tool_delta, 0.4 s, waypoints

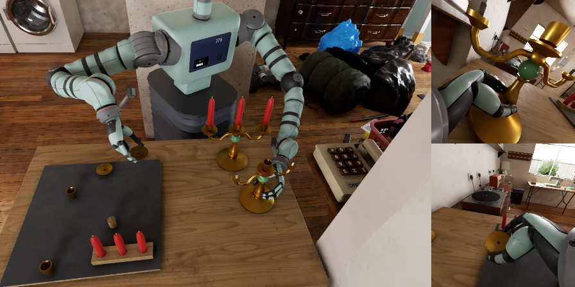R -180 586 533, 61 79 -3, -7 1 -100, 33, tips 12 8 104, 12 69 105, 5 38 53. L 203 739 532, -84 26 -47, -48 0 87, 32, tips 13 -15 105, 17 -59 105, 4 -60 105. Base. Camera 790, 5 71 71, 100 -7 0

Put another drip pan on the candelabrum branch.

R651515545533500458485t500509499i501492499m500500500 L500500500500500500485t501479495i500512497m500507498
